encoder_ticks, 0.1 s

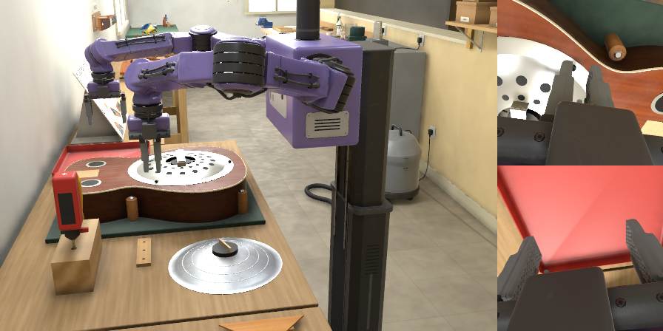R joints 102 48 73 69 -47 -104 -37, 607 -354 140, 0 0 -100, 100 0 0, 94. L joints 112 41 68 109 75 94 -55, 467 133 136, 0 0 -100, 100 0 0, 18. Torso joints 784. Base. Camera 439 1377 552, -15 -93 -32, -99 17 -2
3214,2590,2882,2838,1513,864,1627,94,3323,2511,2823,3287,2905,3113,1427,18,784,0,0,2048

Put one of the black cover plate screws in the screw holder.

3214,2590,2882,2839,1513,864,1628,94,3300,2499,2822,3298,2896,3088,1463,18,784,0,0,2048
